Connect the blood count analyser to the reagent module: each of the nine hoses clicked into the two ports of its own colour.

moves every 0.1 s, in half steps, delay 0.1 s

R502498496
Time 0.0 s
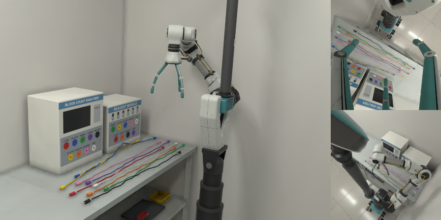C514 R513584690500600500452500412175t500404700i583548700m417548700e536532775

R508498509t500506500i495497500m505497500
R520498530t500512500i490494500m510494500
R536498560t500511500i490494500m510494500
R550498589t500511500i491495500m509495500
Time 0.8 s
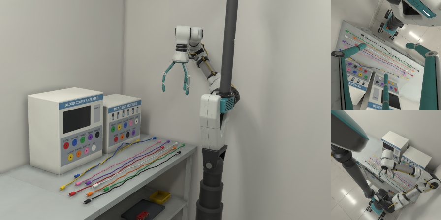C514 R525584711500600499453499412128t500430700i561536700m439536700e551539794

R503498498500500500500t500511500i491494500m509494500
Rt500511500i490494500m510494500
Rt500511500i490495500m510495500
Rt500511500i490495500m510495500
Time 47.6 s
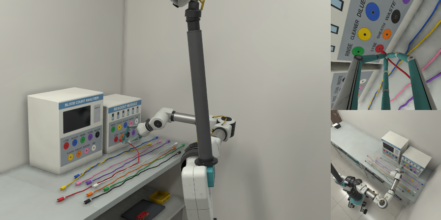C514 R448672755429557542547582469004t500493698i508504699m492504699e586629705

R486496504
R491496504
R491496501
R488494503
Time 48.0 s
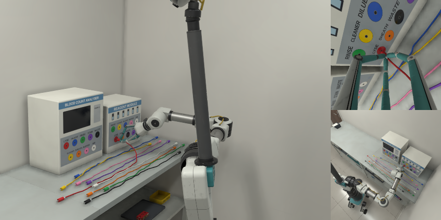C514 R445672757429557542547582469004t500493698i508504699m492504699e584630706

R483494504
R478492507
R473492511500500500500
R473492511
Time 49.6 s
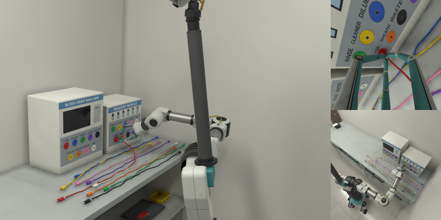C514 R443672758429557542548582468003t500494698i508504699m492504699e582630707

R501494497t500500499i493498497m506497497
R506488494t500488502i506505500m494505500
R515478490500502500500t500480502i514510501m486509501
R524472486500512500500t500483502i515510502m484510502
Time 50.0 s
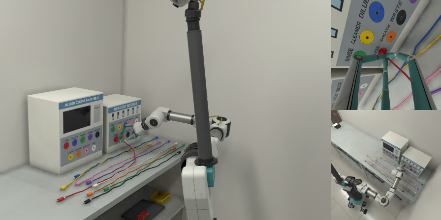C514 R444671758429557542548582468010t500487699i510505698m490505698e583630706

R530470487499524498500i509506501m491506501e508500497
R532474491499536498500i503502500m497502500
R537476497499544498500
R541480507499550498500
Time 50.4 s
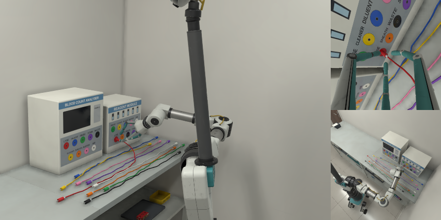C514 R449668757436558550544581462038t500475700i522513700m478513699e584630706

R542486515500552500500
R537492523500554500500
R535498527499552498500
R533502528499552498500
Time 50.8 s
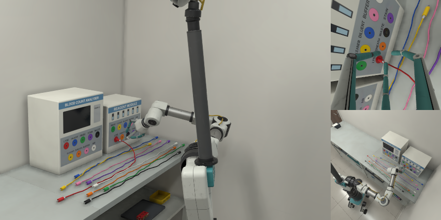C514 R455666760450558564533581452038t500475700i522513700m478513699e581630707

R533506531499552498500
R531508532499554498500
R528510534499554498500
R525512534499552498500
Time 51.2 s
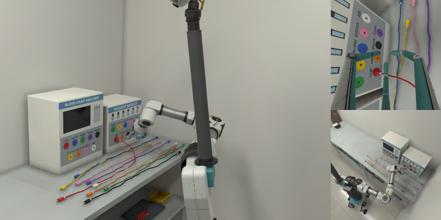C514 R462667766471559575518580443038t500475700i522513700m478513699e572632710

R526512535499552498500
R526514535499552498500
R524514537501552497500
R523516535501552497500
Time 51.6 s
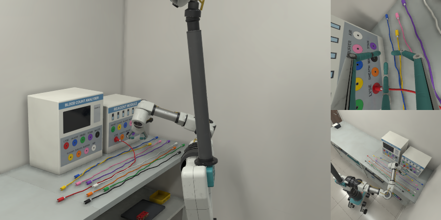C514 R468670773494561579502580439038t500475700i522513700m478513699e561636713

R522518536501552497500
R522522536499552498500
R522524536499552498500
R522526536499552498500
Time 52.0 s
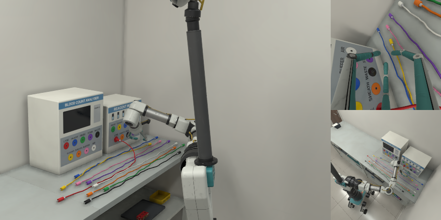C514 R473674780521561576483579441038t500475700i522513700m478513699e546641715

R521528534500550500500
R518530531500540500500
R518532527500528500500
R515526519
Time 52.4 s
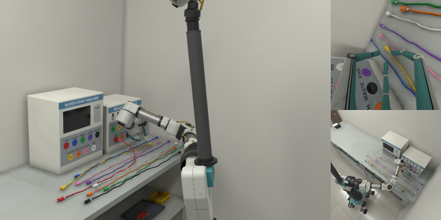C514 R477679785540562568468579447038t500475700i522513700m478513699e535645714

R512518511
hold
hold
hold
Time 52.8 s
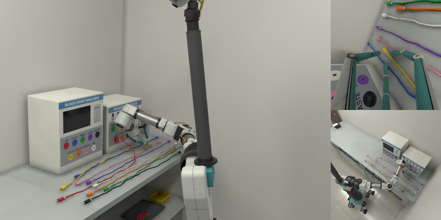C514 R479683787543562566466579448038t500475700i522513700m478513699e535645714

hold
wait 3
R513510516t500505500i495497500m504497500
R523522530i491495500m509495500
R525528534t500505500i496497500m504498500
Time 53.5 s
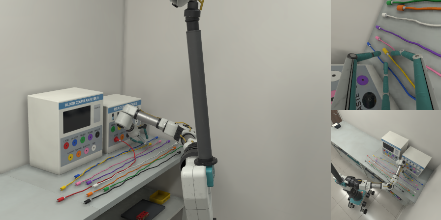C514 R480684789543562566466579448028t500479700i517510700m482510699e536646714

R519526521t500505500i495497500m504498500
R508520509t500501500i499499500m501500500
R504514502t500505498i493496498m507496498
R505508504t500503500i499500500m501499500
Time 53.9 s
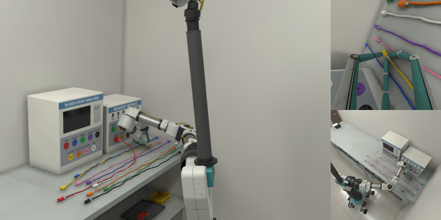C514 R482688792543562566466579448021t500482700i514508700m486509699e537646714

R507502503t500503499i497498499m502499499
R508498504t500506499i493496498m507496498
R507498503t500499501i502501501m499501501
hold
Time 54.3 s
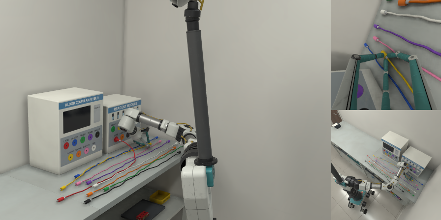C514 R483689793543562566466579448009t500488699i509505698m490505698e538646714

R501496497i505504502m496503502
Ri504503501
Rm497503501
Ri503503501m497503501
hold
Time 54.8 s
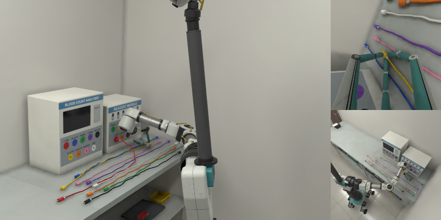C514 R483689793543561566466579449016t500485700i513506699m487507699e538646714

Ri502504501m497503501
hold
R501500497t500506500i496499501m503499501
R501504497i496499500m504498500
Rt500506500i495498500m505498500
Rt500501500i499500500m505498500
Rt500504498i497499499m503499499
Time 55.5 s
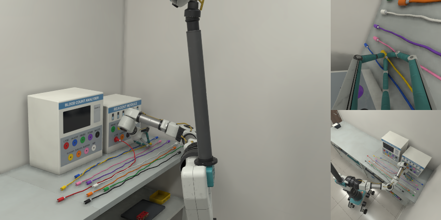C514 R483689793543561566466579449009t500489701i510504700m490504700e537646714

R503500498t500509497i491497497m508497497
R503498498t500510496i490496496m509497496
R502496496m509496496
R501492497t500509497
R501488497
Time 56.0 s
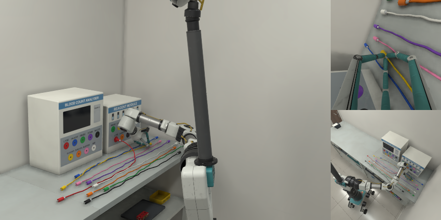C514 R483689793543561566466579449006t500490699i508504699m491504699e538646714

R501478497
R500462493
R498452489t500508497i490494496m510495496
R496452486t500509497i489493495m512494495
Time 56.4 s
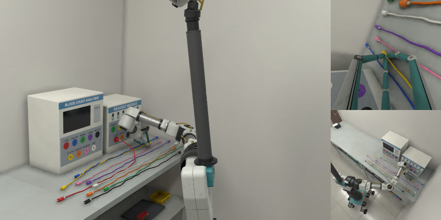C514 R483686793543562566466579448005t500492699i508505699m492504699e537645714

R496462486t500510497i487493495m513493495
R496476491
hold
Rt500510496i487492494m514492494
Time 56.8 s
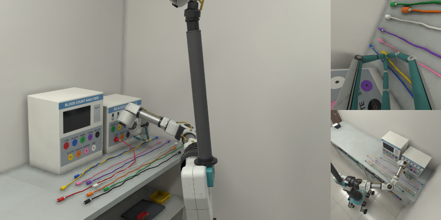C514 R482681792543562566466579448004t500493699i508505699m492505699e537645714

hold
R502496496
hold
R502494496
R503490491502492499500
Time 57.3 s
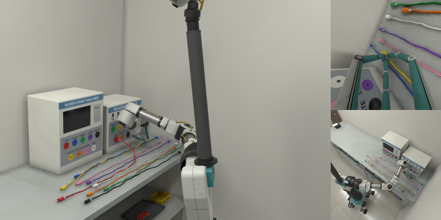C514 R482680792543562566466579448004t500494698i508505699m492505699e537645714

R503484483502484499500
R505474472502470499500
R505464465502460499500
R504458459500454500500
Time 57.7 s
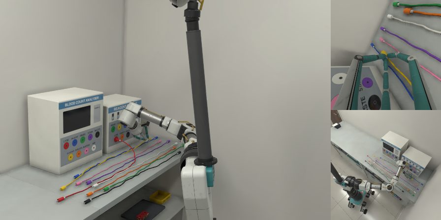C514 R482679790538561570471579447004t500494698i508505699m492505699e541643715

R501454458501452502500
R499454460500450500500
R498454461502450499500e586466488
R498454461502450499500e584472485
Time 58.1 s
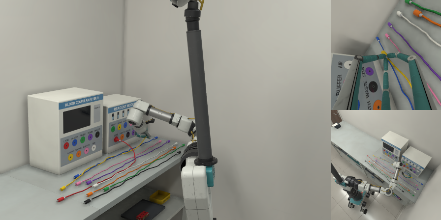C514 R480671784516560578488580441004t500494698i508505699m492505699e559636714

R496456462502450499500
R496456462501450502500
R496458462501450502500
R493458461501450502500
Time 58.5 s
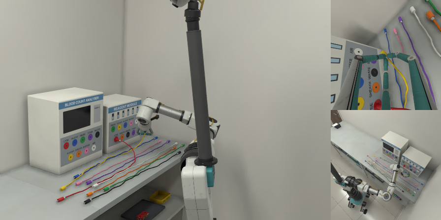C514 R478665778494559580505581441004t500494698i508506699m492505699e573632710

R493460461502450499500
R490462461502448499500
R489464462502448499500
R488464460503448501500t500506498i490494496
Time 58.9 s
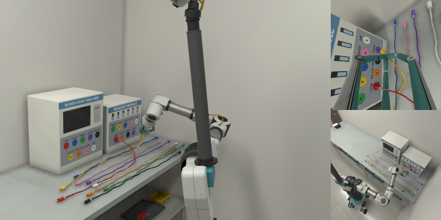C514 R475659772472558576522581446000t500496697i505504698m495503698e585628705

R486466461503450501500t500507498i490493496e556500472
R487474466501456502500t500500502i499499502m502499501
R490484478
Rt500502501i497498501m503498501
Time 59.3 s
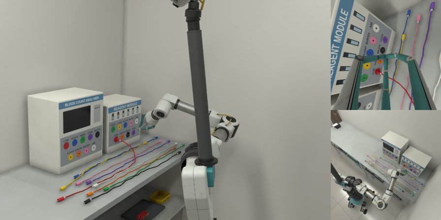C514 R471654766453558567535582454000t500495699i506504700m494503700e593628701

R498496494t500503499i495497498m505497498
R499496496500498500500t500505498i493495497m507496497
R502496496t500506498i493495497m508496497
hold
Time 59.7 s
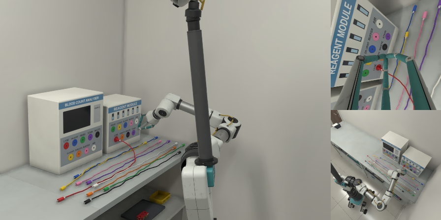C514 R470654765450558565536582455000t500495700i505504700m494503700e593628701

Rm507496497
R502494499500502500500t500504498i494496497m506496497
R499490503500510500500t500497499i501500498m499500498
R497490509500520500500t500486500i511506499m489506499
R493502519498532501500t500481501i516509500m484509500
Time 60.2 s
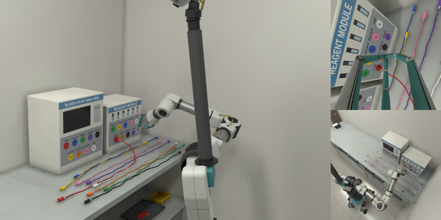C514 R471653766452558566535582454001t500493699i506504699m493503699e591628702

R493518529498542501500t500485501i514508501m487508501
R493532536498548501500t500493500
R491538537498550501500
R493540536498552501500
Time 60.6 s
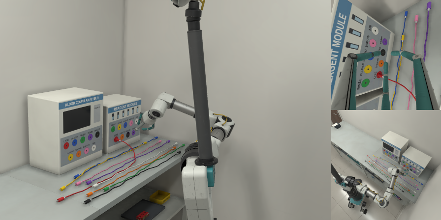C514 R470657771467559574524581447037t500475700i521513700m479512700e580629707

R492540534500552500500
R495542535499552498500
R495544535499552498500
R495544535497552499500
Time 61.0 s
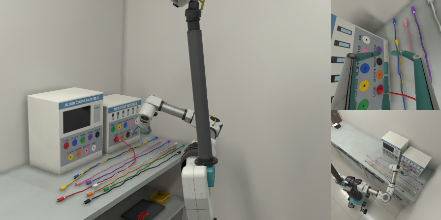C514 R470664778489560580508580441037t500475700i522513700m479512700e565634712

R495544535498550501500
R496544534498550501500
R498546533500550500500
R498546533500552500500
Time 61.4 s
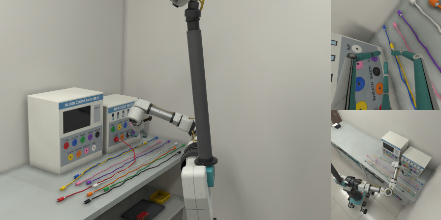C514 R471671783509561579492579440037t500475700i522513700m479512700e553638714

R500546532500548500500
R504542528500538500500
R507534522500526500500
R508524516500514500500
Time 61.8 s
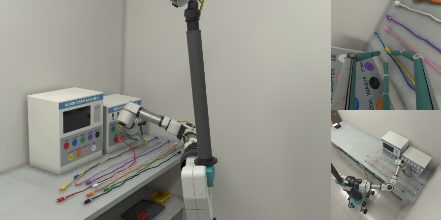C514 R472680789531561573476579444037t500475700i522513700m479512700e536645714

R506514508
R503506505500502500500
R503500501
hold
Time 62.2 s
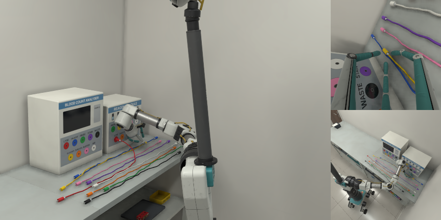C514 R473683791534562571473579445037t500475700i522513700m479512700e535646714

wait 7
R503496498
hold
hold
hold
R507494507t500504500i496497500m504498500
R513494520500502500500t500510500i491495500m509495500
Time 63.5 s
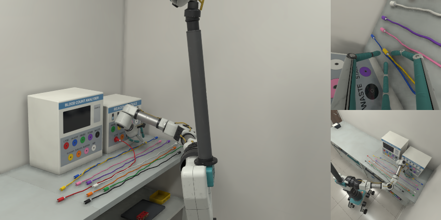C514 R473683791534562571473579445037t500475700i522513700m479512700e535646714

R523496538500504500500t500512500i489494500m511494500
R528498549500506500500t500504499i496497499m504497499
R524504544t500508497i490494496m510494496
R518506531t500502500i498499500m502499500
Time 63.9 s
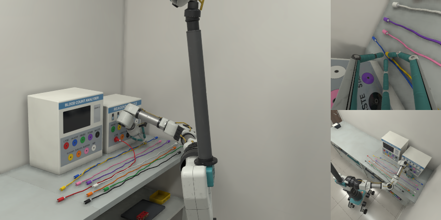C514 R477683798536562570472579445011t500487698i510506698m490505698e535645714

R510508515t500505500i495497499m505497499
R506508506t500506498i492496497m508496497
R503506501t500499501i501500501m499501501
R502504499i504503502m495503502
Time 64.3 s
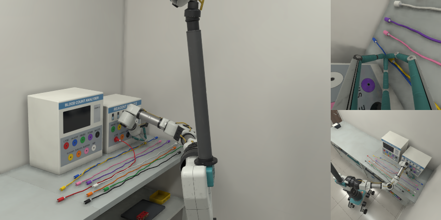C514 R478685801537562570472579445000t500493697i505503697m495502697e535646714

R502504499i504503502
R501506497
R502508496
R502506496500502500500
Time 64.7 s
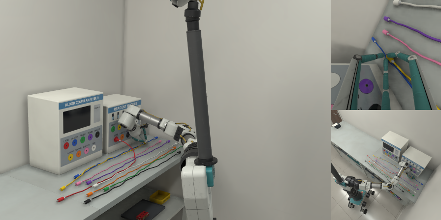C514 R478686801536562570472579445009t500489700i509506699m490505699e535646714

R506504498
R510500501
R516498506501504502500
R523498509
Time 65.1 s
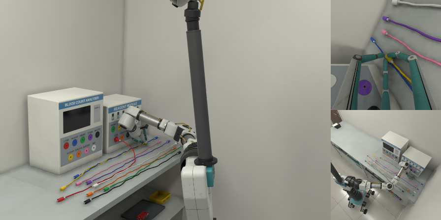C514 R479687801537562569471579446010t500489700i510505699m490505699e535646714

R531498513500506500500m501501501
R534498515500508500500
R538496518500510500500
R536498517500508500500
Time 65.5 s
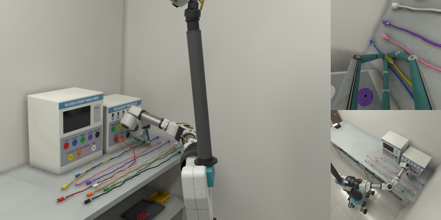C514 R484687804540562568469579447010t500489700i510506699m490505700e537646714

R528498513500506500500
Rm502502500
hold
hold
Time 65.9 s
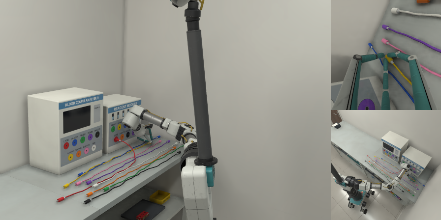C514 R487687806542562567467579448010t500489700i510506699m490505700e538645714

hold
R492488481t500495500i505503500m497505499
R483478463t500489500i511507500m491509499
R473472448t500488500i513508500m486511499
R470472445t500492500i507504500m491504500
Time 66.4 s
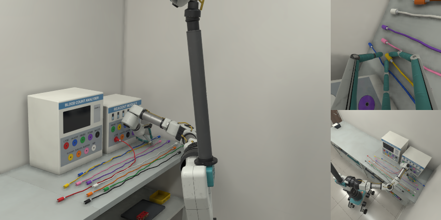C514 R486686803542562567467579448027t500480700i518510700m484512699e538645714

R477480455m497499501
R484486470
R493492483
hold
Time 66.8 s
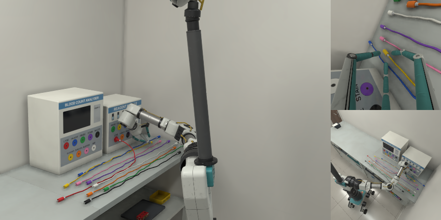C514 R482683796542562567467579448038t500475700i522513700m478513700e536645714

hold
hold
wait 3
R509508513505504504500t500506500i495497500m505497500
R515518526508508509500i490494500
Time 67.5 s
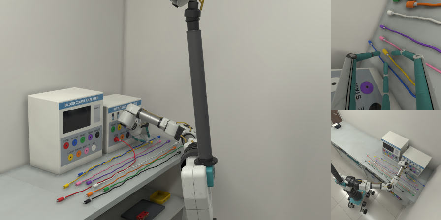C514 R481683796542562567467579448038t500475700i522513700m478513700e536645714

R519526528509512511500t500506500i496497500m505497500
R515524519508512512500t500505500i496497500m505497500
R508520509t500505498i496498498m506497498
R504514502t500502500i498499500m502499500
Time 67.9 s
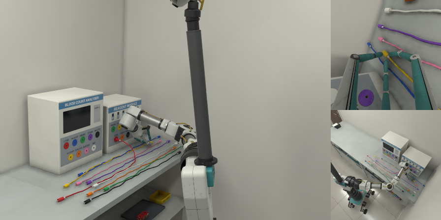C514 R484687800542561567460579454020t500484700i515508699m486508700e536646714

R504508502t500503499i497498499m504498499
R507502503t500506498i492496497m508495497
R508500504t500499500i501502501m499500500
R508498504
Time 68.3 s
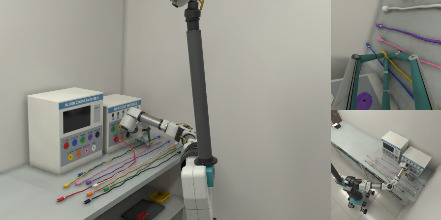C514 R484689801542561567459579454007t500489697i509505697m492505698e536647714

R504496499t500496502i504503502m495503502
R502498496i504504502m498501501
Ri505504502
hold
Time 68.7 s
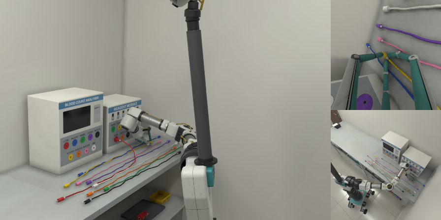C514 R485689801542561567459579454016t500485700i511505699m486507700e537646714

Ri505505502m501500500
hold
Ri505506503
hold
R501500497t500505500i497500501m504498500e494494499
R501504497i496499500e494494499
